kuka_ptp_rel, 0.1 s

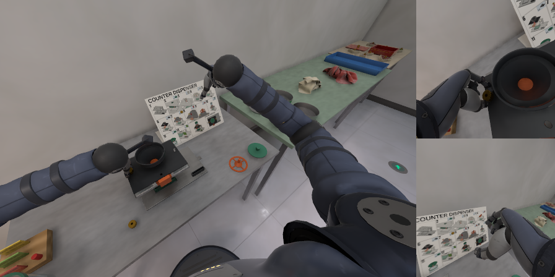R joints 63 39 -43 114 25 -95 82, 626 -206 380, 46 21 -87, 79 -54 29, 43, tips 15 7 124, 15 87 125, 6 44 74, -10 40 66, -22 39 59. L joints 71 39 -84 119 38 -101 100, 502 151 175, -1 1 -100, -90 -43 0, 3, tips 2 -34 124, 29 -59 126, 6 -45 70, -10 -42 62, -22 -40 56. Torso joints 690. Base. Head -21 47. Camera 125 -29 661, 64 -24 -73, -35 -94 0

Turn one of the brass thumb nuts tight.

R: GRIP(42.9)
L: GRIP(5.0)
L: SET_thumb({thumb_x -1.7, thumb_y 1.6, thumb_z 0.1})
L: SET_index({index_x 1.4, index_y -1.1, index_z -0.3})
